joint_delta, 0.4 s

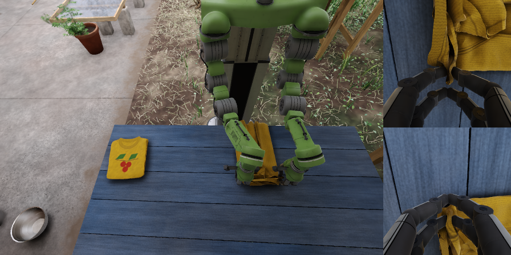R joints -14 23 49 41 63 -151 -103, 595 -67 858, -1 0 -100, -100 0 1, 0, tips 18 -3 147, 18 6 149, -18 12 145, -18 -4 146. L joints -7 16 60 37 61 -148 68, 590 132 858, -1 0 -100, -100 0 1, 1, tips 19 10 146, 18 -7 147, -18 -4 147, -18 5 147. Torso joints 608. Base. Camera 897 -231 1750, -55 -8 -83, -5 100 -6

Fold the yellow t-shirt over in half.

R498468529513513483516500t500529481i500457469m500464478r500537473 L499467538499504494506499t500474485i500538473m500539471r500463473 T501
